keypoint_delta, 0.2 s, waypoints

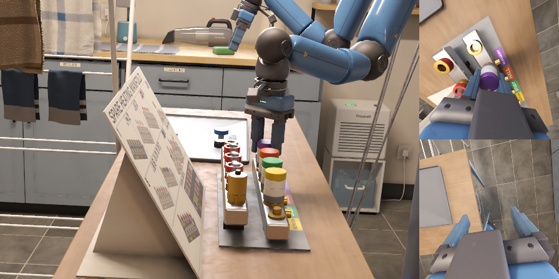R 93 266 2185, -34 94 1, 2 0 100, 94. L 142 382 1333, 0 100 0, 78 0 -63, 39. Base. Camera 1338, 1 27 96, 100 -5 0

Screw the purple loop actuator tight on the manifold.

R500500500501500500501500500 L501499500511500499487501500 B500501500
